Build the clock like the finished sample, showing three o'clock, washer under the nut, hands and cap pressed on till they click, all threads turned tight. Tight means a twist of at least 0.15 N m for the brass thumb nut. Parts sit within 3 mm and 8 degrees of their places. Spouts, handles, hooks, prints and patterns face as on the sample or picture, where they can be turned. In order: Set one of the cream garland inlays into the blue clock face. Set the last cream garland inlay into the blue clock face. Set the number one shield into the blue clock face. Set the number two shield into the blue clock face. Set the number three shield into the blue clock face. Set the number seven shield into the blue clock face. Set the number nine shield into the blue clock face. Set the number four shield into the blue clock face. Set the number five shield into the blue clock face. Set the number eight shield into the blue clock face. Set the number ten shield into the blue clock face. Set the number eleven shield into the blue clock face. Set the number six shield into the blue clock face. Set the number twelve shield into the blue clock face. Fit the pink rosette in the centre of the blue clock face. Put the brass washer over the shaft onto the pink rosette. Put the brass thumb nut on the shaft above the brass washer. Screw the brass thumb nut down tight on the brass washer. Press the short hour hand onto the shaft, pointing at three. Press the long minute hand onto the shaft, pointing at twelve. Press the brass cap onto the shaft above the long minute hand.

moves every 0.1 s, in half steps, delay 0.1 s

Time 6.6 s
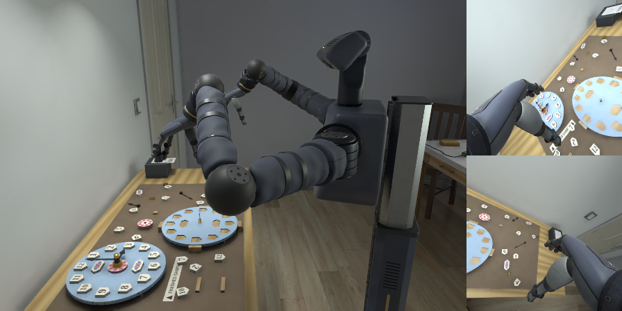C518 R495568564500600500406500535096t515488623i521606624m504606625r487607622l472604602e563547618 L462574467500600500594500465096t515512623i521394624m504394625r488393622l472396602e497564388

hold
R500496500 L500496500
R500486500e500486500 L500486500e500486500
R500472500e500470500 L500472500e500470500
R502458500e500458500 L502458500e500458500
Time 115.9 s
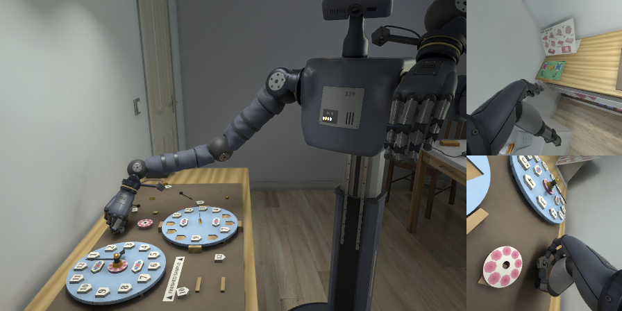C518 R398650501471596505483501401013t517527607i518566608m507544566r490540559l479540553e486591547 L568540376500600500566500575096t515512623i521394624m504394625r488393622l472396602e655531381

R553444509500496500500
R571438512498496500500
R587440513498496500500t501504498m500501499r499501499l500501499e554516564
R593446514500496498500e557516558
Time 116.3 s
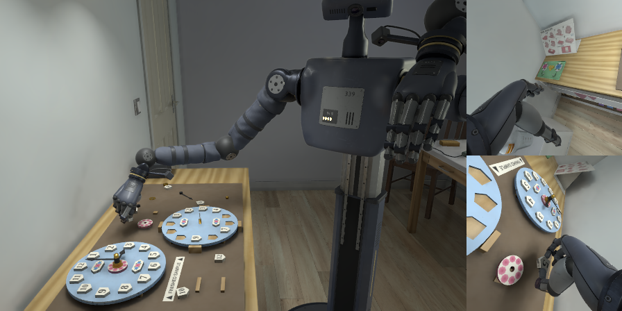C518 R408638502470595505485500401013t517527607i518566608m507544563r490541557l478541551e494594558 L568540376500600500566500575096t515512623i521394624m504394625r488393622l472396602e655531381

R599460515500496498500
R605476516500494498500
R609490516
R611498517500496498500
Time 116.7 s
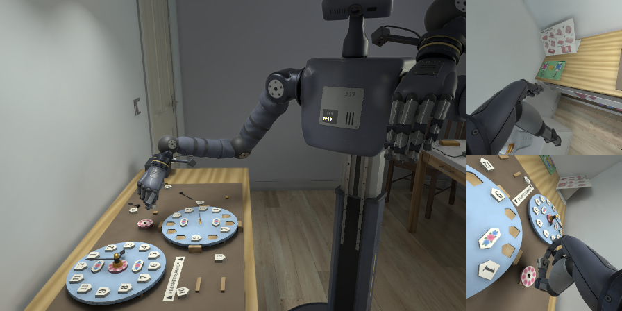C518 R429629505470595504488500401013t518527607i518566608m507545562r490542556l478542551e507597571 L568541376500600500566500575096t515512623i521394624m504394625r488393622l472396602e655531381

R613500517498494500500
R613502517498494500500e593506536
R611508517500494498500e594502530
R607516516e597496527
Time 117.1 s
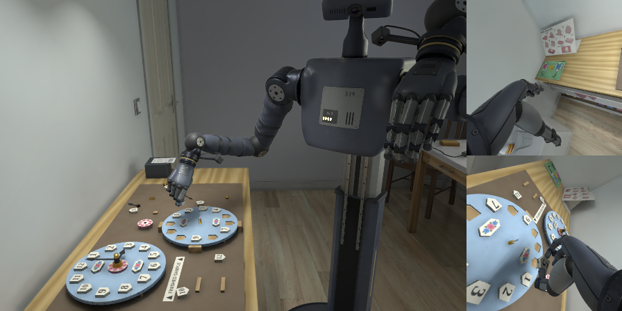C518 R453629509470595502492499400013t518527607i518566608m507545562r490542556l478542551e526599580 L568540376500600500566500575096t515512623i521394624m504394625r487393622l472396602e655531381

R603530515500496498500e602490523
R599542515500494498500e602484519
R589548513
R577546513500496500500
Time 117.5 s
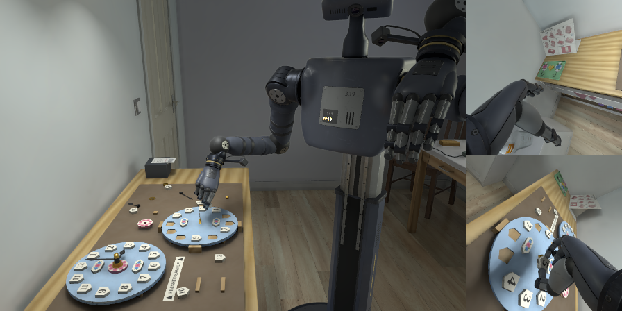C518 R476635512471596501496500400013t518527607i518566608m507545562r490542556l478542551e548597585 L568540376500600500566500575096t515512623i521394624m504394625r488393622l472396602e655531381

R557534510
R534522506
R516510503
R504504501
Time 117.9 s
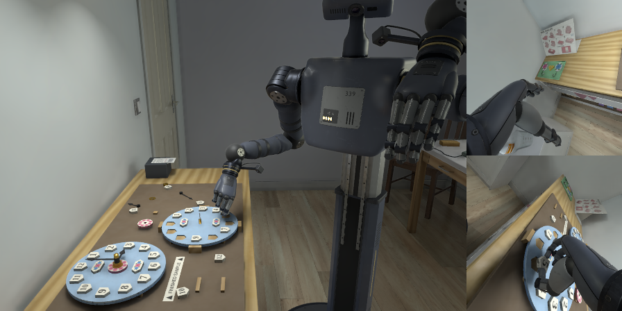C518 R488642514470595501497500400013t518527607i518566608m507545562r490542556l478542551e562593586 L569540376500600500566500575096t515512623i521394624m504394625r487393622l472396602e655530381

hold
hold
hold
R500504502502498498500
R500508502505496497500
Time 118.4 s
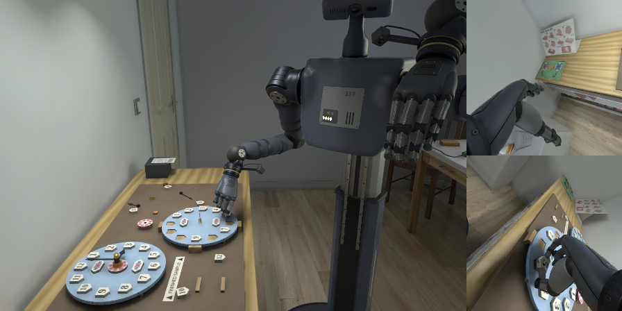C518 R489643514471596501497500400013t518527607i518566608m507545562r490542556l478542551e562593586 L568540376500600500566500575096t515512623i521394624m504394625r488393622l472396602e655530381

R500508502505496497500
hold
R500504500
hold
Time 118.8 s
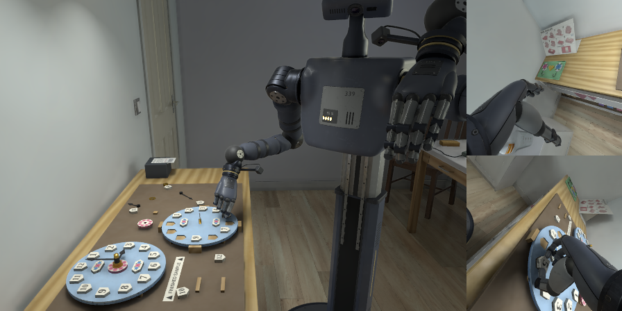C518 R489644514472596503500503400013t518527607i518566608m507545562r490542556l478542551e560593587 L568540376500600500566500575096t515512623i521394624m504394625r488393622l472396602e655530381

R502504498
R502504500
hold
R500502500
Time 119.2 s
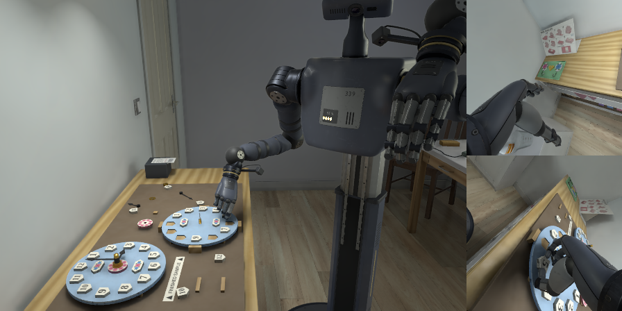C518 R489645514472596503500503400013t518527607i518566608m507545562r490542556l478542551e561593587 L569540376500600500566500575096t515512623i521394624m504394625r488393622l472396602e655530381

hold
hold
Rt499503498i500496498r500501500
R500502500t500501499i500498499
Rt500499500i500501500r500499500
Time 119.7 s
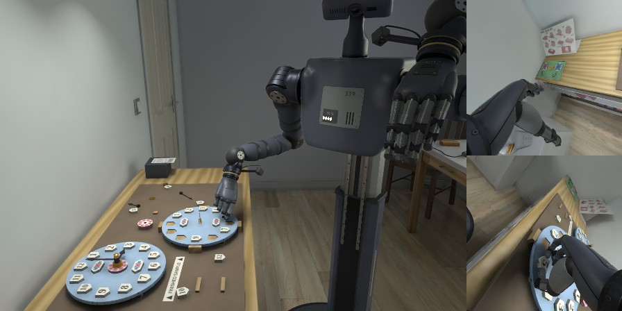C518 R490645514472596503500503400013t518527607i518566608m507545562r490542556l478542551e561593587 L568540376500600500566500575096t515512623i521394624m504394625r488393622l472396602e655530381

Rt500497500i500502500r500499500
Rt500496500i500504500
Rt500496500
Rt500498500i500503500
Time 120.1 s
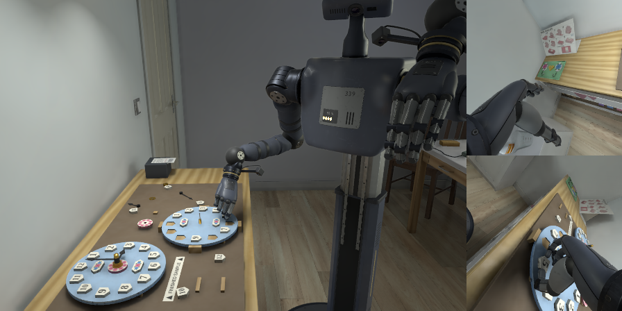C518 R490645514472596502500503400017t518525606i517568608m507545562r490542556l478542551e561593587 L569540376500600500566500575096t515512623i521394624m504394625r488393622l472396602e655530381

R500498502
R500494502i500502501
R498488502t499500500m500499502r500500502l500499501
R490480510500504500500m500499507r500500504l500498504
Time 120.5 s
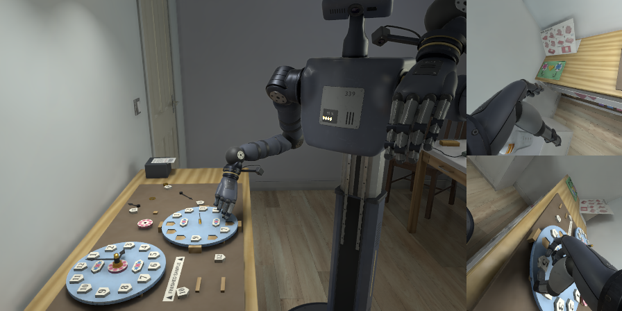C518 R489645514472596503500503400020t518522606i517571608m507545562r490542556l478542551e561593587 L568540376500600500566500575096t515512623i521394624m504394625r488393622l472396602e655530381

R478476523498508498500i499500500m500498507r500499503l501497504e492496509
R462478542499512494500m500499507r500499506l501499505e484492513
R447484560499514494500t500501500m500500505e477488518
R435490572499518494500m500501504r500500504l500500503e472486520
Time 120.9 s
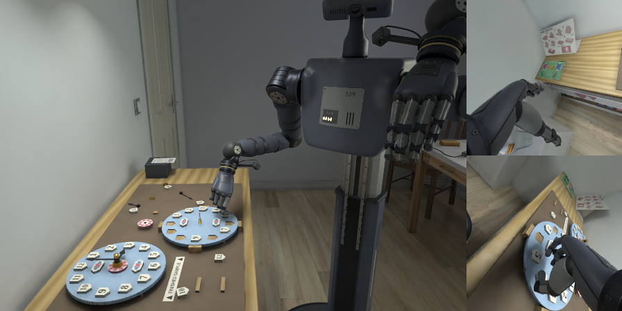C518 R485640519474597503494502400020t517522606i517571608m507543570r490541561l478539555e559592589 L569540376500600500566500575096t515512623i521394624m504394625r488393622l472396602e655531381

R432494578499520492500r500500502e469488517
R430494579499522492500r500500502l500500502e467490515
R430496579497522491500m500500501e465492512
R430498579497522491500l501500501e461494512
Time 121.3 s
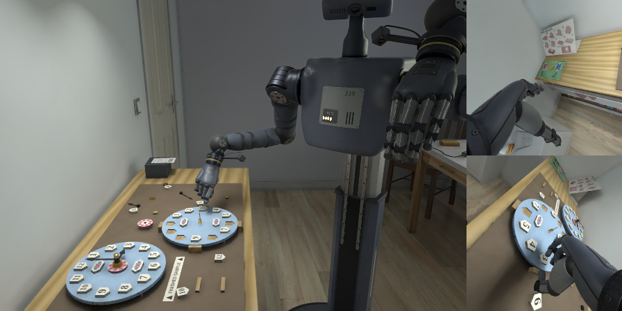C518 R471639536481598506480502402019t517523606i517571608m507544574r490540565l478539558e552589593 L568540376500600500566500575096t515512623i521394624m504394625r488393622l472396602e655530381

R430500579499520494500e460494509
R430500579499520494500
R430500579497522493500
R430500579497522493500
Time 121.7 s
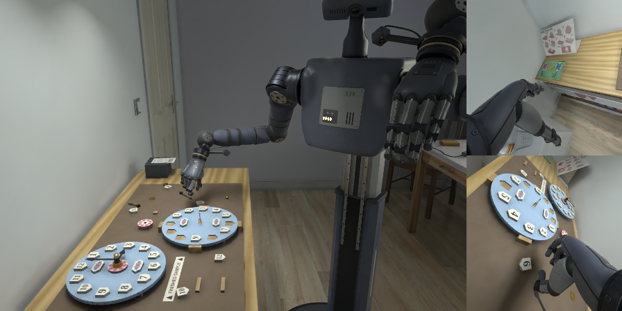C518 R456638553487599506465501406019t517524606i517571608m507544574r490540566l479539559e543587595 L568540376500600500566500575096t515512623i521394624m504394625r487393622l472396602e655531381

R430500579497520493500
R430504579497520493500
R430510579497520493500
R432514580497522495500
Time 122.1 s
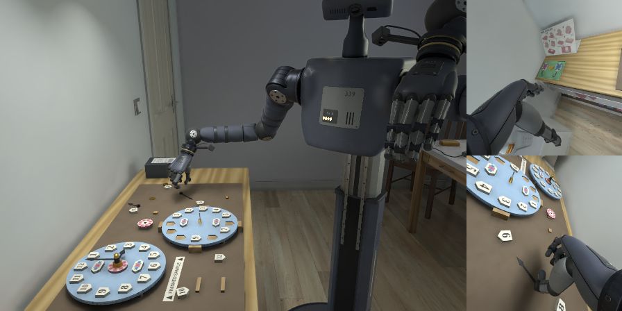C518 R441639570494600504451501413019t517524606i517571608m507544574r490540566l479539559e531586596 L568540376500600500566500575096t515512623i521394624m504394625r488393622l472396602e655531381

R434518576497522495500
R439520571497518495500
R447518560497514495500
R464512543498512498500
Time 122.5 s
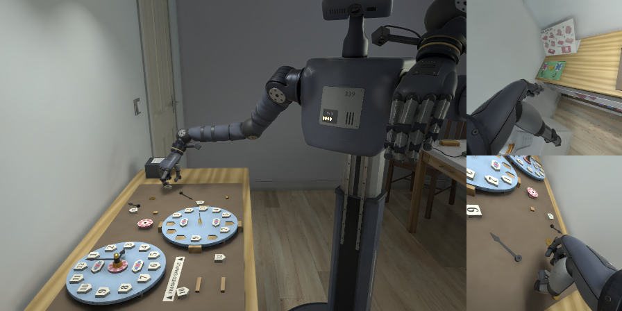C518 R429642585498600501440500420019t517524606i517571608m507544574r490540566l479539559e516583593 L568540376500600500566500575096t515512623i521394624m504394625r487393622l472396602e655531381

R480508525500508498500
R492504511
hold
hold
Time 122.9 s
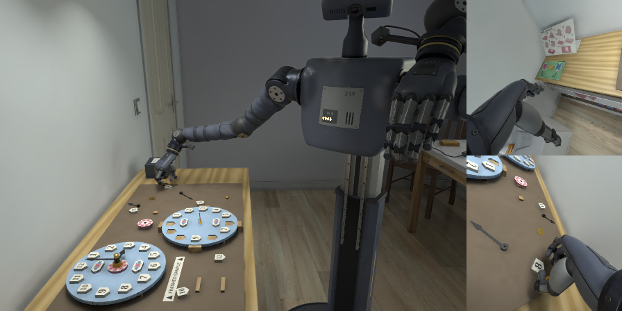C518 R422644593501600500434500425019t517524606i517571608m507544574r490540566l479539559e508581591 L568540376500600500566500575096t515512623i521394624m504394625r488393622l472396602e655531381

hold
hold
R500504502
R502508500
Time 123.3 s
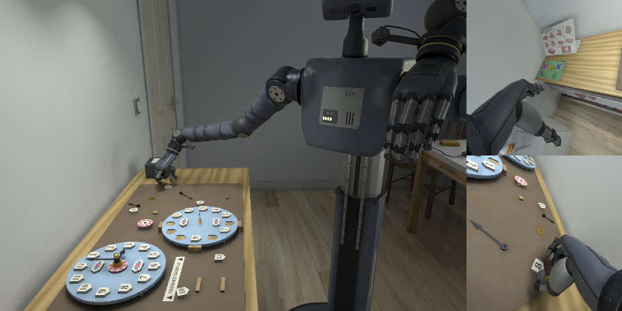C518 R422644593500600500434500425019t517524606i517571608m507544574r490540566l479539559e509581591 L568540376500600500566500575096t515512623i521394624m504394625r488393622l472396602e655531381

R502514498
R502520498
R500524500
R500522500t500504500i501495500
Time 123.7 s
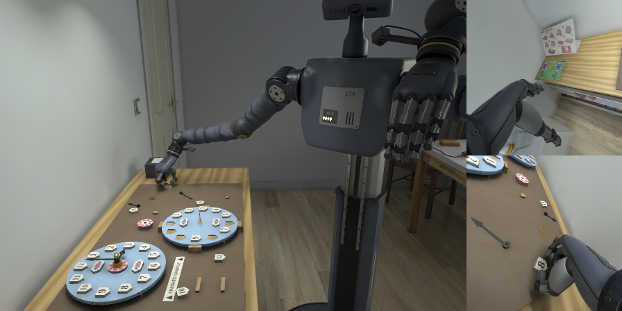C518 R422648593500600500434500425019t517524606i517571608m507544574r490540566l479539559e508582590 L568540376500600500566500575096t515512623i521394624m504394625r488393622l472396602e655531381

R500516500
R500508500t500504500i501495500
R500504500i500495500
Rt500499500i500498499
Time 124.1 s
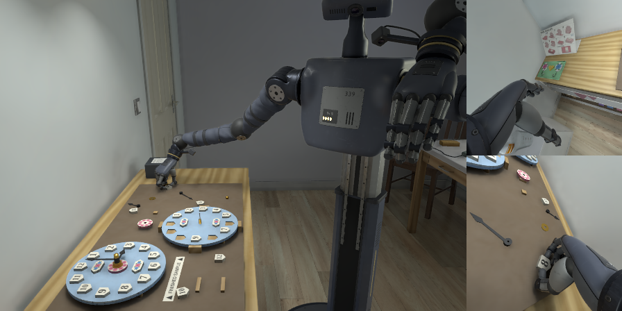C518 R422651593500600500434500425013t517527607i518567608m507544574r490540566l479539559e507582589 L568540376500600500566500575096t515512623i521394624m504394625r488393622l472396602e655531381

Rt500502499i501496498m500500497r500500498l500500498
Rt500504498i501495497r500500497
Rt500505498m500500497l501500497
Rt500506498i501493498m500500497r500500497
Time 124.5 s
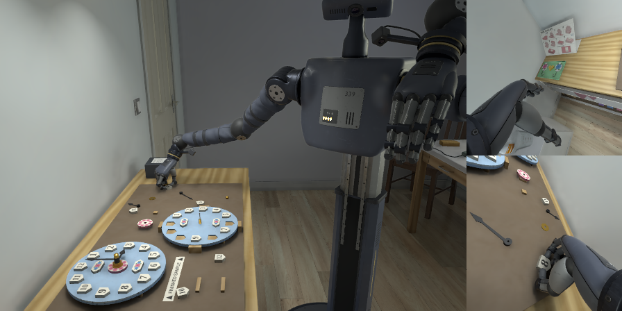C518 R422651593500600500434500425013t517527606i518566608m507544572r490540564l479539557e507582588 L568540376500600500566500575096t515512623i521394624m504394625r488393622l472396602e655531381

Rm500500497r500500497l501501498
Rm500500497l500500498
R500500500m500500497r500500497l500500498
R500496500
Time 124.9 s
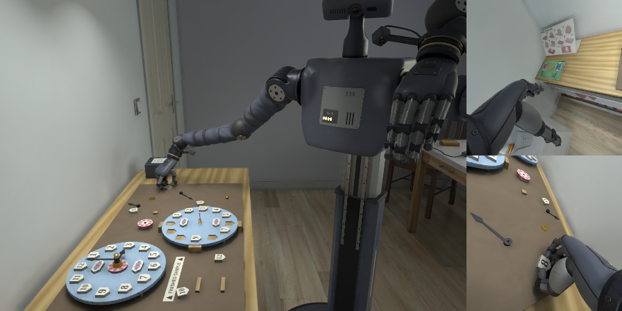C518 R422651593500600500434500425013t517527606i518566608m507544568r490540561l479540555e507582588 L569540376500600500566500575096t515512623i521394624m504394625r488393622l472396602e655531381

R502488498500498500500i501493497m500500497r500501497l500501498
R506474489500490500500
R512464478500478500500m500500497r500501498l500501498
R521458461500462500500
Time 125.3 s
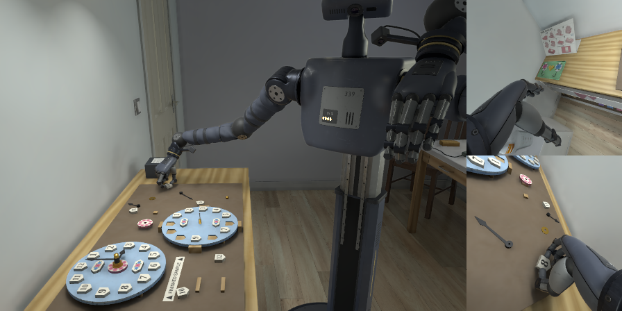C518 R423648592501600500436500423013t517527607i518566608m507544565r490541558l479541553e508582590 L568540376500600500566500575096t515512623i521394624m504394625r488393622l472396602e655531381

R527456446500448500500
R533458437500438500500m500501499r499501499l500501499
R536458433498434500500
R536458431498432500500
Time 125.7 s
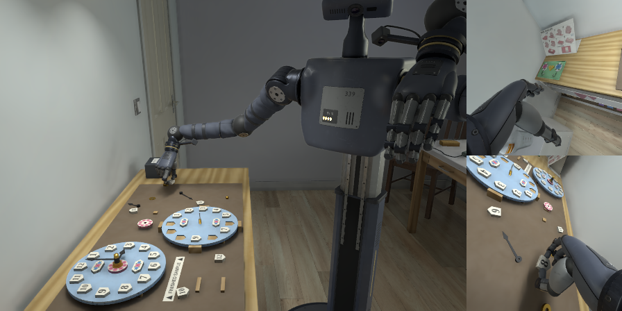C518 R429638580500600501473501404013t517527607i517566608m507544563r490542557l478541551e509580592 L568540376500600500566500575096t515512623i521394624m504394625r488393622l472396602e655531381

R536460429498432498500r500502499
R536468429500432498500e476480500
R536476429500432500500e472480497
R536486429498430500500
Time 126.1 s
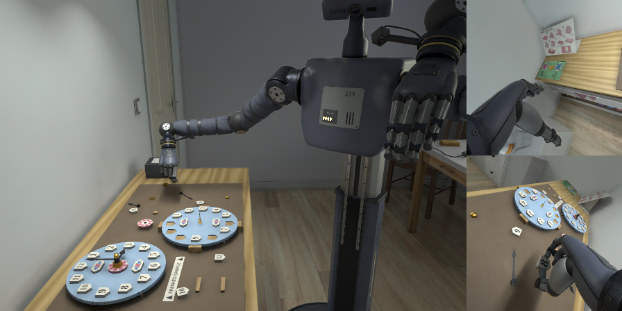C518 R436631566500600501517501401013t517527607i517566608m507545563r490543556l478542551e505576592 L568540376500600500566500575096t515512623i521394624m504394625r488393622l472396602e655531381

R536494429498430498500
R536498429498432498500
R536498431500434500500e462480485
R536500431500434500500e456468486
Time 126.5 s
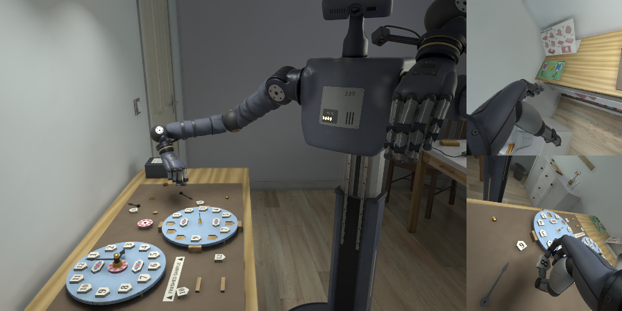C518 R445629549500600500568500427013t517527607i517566608m507545563r490543556l478542551e499574590 L568540376500600500566500575096t515512623i521394624m504394625r488393622l472396602e655530381

R536500431498432500500e448460481
R536498431498432498500e450468471
R536498431498434498500e452480461
R536500431500434500500e457494454
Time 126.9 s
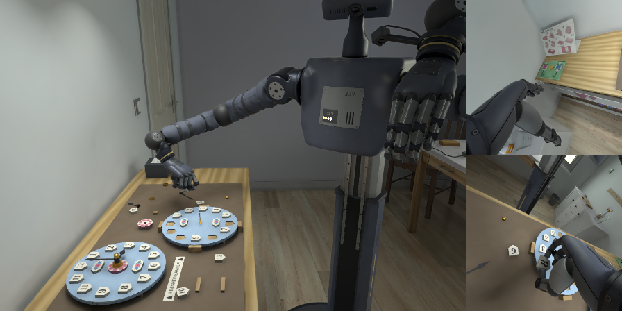C518 R452629534500600500595500470013t517527607i517566608m507545563r490543556l478542551e489567585 L568540376500600500566500575096t515512623i521394624m504394625r487393622l472396602e655530381

R536500431500434500500e460502449
R538500429498432500500e463506443
R538500431498432500500e466508439
R536500431500434500500e467508433
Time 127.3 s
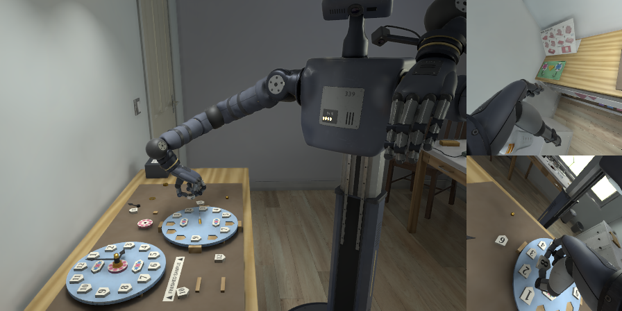C518 R460629519500600500598500520013t517527607i517566608m507545563r490543556l478542551e480566575 L568540376500600500566500575096t515512623i521394624m504394625r488393622l472396602e655531381

R536500431500434500500e469508430
R536500431500434500500e470504426
R538502431500432498500e473500422
R538506431500432498500e475498419
